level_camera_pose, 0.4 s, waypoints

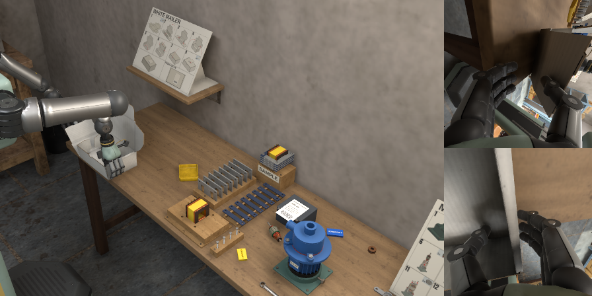R -454 1333 1671, 11 99 -11, 69 -16 -71, 48, tips 0 -58 143, 23 7 147, 0 8 145, -23 8 147. L -695 1328 1972, 57 57 -59, 41 -82 -40, 42, tips 0 50 145, 23 -10 147, 0 -10 147, -23 -10 147. Base. Camera 2160, 1 58 81, 100 -2 0
R386833668511599489569484429048t500500500i500500500m500500500r500500500 L326832743557557441541418460042t500500500i500500500m500500500r500500500 B500500500

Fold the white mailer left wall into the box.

R386834668512598487569482430041t500507506 L327830742557557441541418460057t500517497
